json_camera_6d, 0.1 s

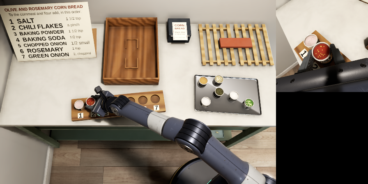R -223 48 1201, -69 -4 73, 41 -85 34, 44. Base. Camera 1202, 0 -37 -93
{"arm": {"position": [-0.223, 0.048, 1.201], "rotation": [-0.605, -0.529, -0.595, 0.406, -0.848, 0.341], "gripper": 0.044}, "base": [0.000, 0.000, 0.000]}

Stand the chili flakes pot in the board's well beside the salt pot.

{"arm": {"position": [-0.221, 0.048, 1.200], "rotation": [-0.605, -0.529, -0.595, 0.406, -0.848, 0.341], "gripper": 0.034}, "base": [0.000, 0.000, 0.000]}
